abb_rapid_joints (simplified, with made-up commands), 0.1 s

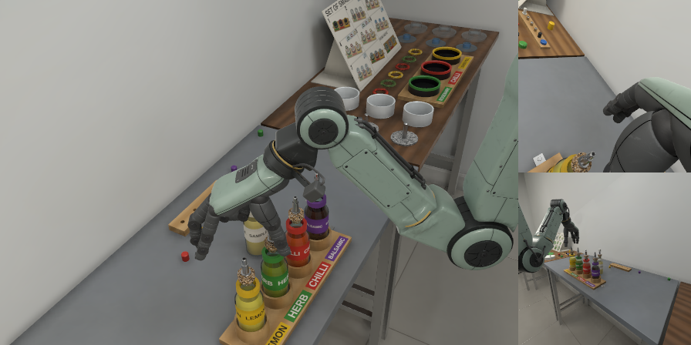R joints -40 4 135 0 -101 3, 407 307 231, 0 4 -100, 78 62 2, 115, tips 19 -13 148, 30 125 149, 8 125 150, -13 48 79. Torso joints 763. Base. Camera -27 702 810, 56 -58 -59, -75 -66 -6
MoveAbsJ [-40.3,3.9,135.1,0.3,-100.7,2.8], v10, fine, tool0;
g_MoveTo 115.2;
Set_thumb [19.2,-12.7,147.5];
Set_index [30.4,124.5,149.4];
Set_middle [7.7,125.2,150.1];
Set_ring [-13.4,48.5,79.3];
Set_torso [763.2];
Set_base [0.0,0.0,0.0];

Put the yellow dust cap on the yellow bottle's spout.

MoveAbsJ [-37.8,4.1,133.6,2.5,-99.4,0.4], v100, fine, tool0;
g_MoveTo 108.2;
Set_thumb [19.2,-4.2,148.5];
Set_index [30.4,120.5,149.5];
Set_middle [7.7,120.7,149.1];
Set_ring [-13.5,49.0,79.5];
Set_base [-0.1,0.0,0.0];
